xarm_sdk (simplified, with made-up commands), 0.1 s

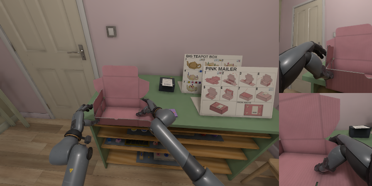R 682 -23 825, 35 67 -66, 94 -22 28, 73, tips 24 4 124, 28 94 124, 6 92 124, -16 86 121. L 581 225 887, 79 -39 -47, -61 -45 -66, 60, tips 16 -7 124, 27 -83 125, 6 -84 125, -16 -81 121. Base. Camera 137 -3 1321, 82 -2 -57, -3 -100 0
right.set_servo_cartesian([682.0, -23.1, 825.1, 157.2, -44.3, 93.3])
right.set_gripper_position(642)
right.move_thumb(24.5, 3.9, 124.3)
right.move_index(27.9, 94.1, 124.2)
right.move_middle(5.6, 91.8, 124.5)
right.move_ring(-16.1, 86.5, 121.1)
left.set_servo_cartesian([581.3, 224.9, 886.6, -125.6, -36.2, -93.2])
left.set_gripper_position(534)
left.move_thumb(15.7, -6.7, 124.4)
left.move_index(26.9, -83.1, 124.9)
left.move_middle(5.6, -83.9, 124.7)
left.move_ring(-15.6, -80.7, 121.2)
base.move(0.0, 0.0, 0.0)

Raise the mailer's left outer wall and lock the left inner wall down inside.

right.set_servo_cartesian([683.3, -23.3, 814.9, 156.0, -43.2, 94.2])
right.set_gripper_position(660)
right.move_thumb(16.9, 1.3, 123.6)
right.move_index(27.9, 91.8, 124.5)
right.move_middle(5.6, 92.0, 124.5)
right.move_ring(-16.4, 86.2, 121.2)
left.set_servo_cartesian([583.4, 224.1, 886.4, -125.1, -34.2, -93.5])
left.set_gripper_position(502)
left.move_thumb(15.9, -8.6, 124.4)
left.move_index(26.8, -82.0, 125.0)
left.move_middle(5.6, -82.2, 124.7)
left.move_ring(-15.8, -79.6, 121.2)
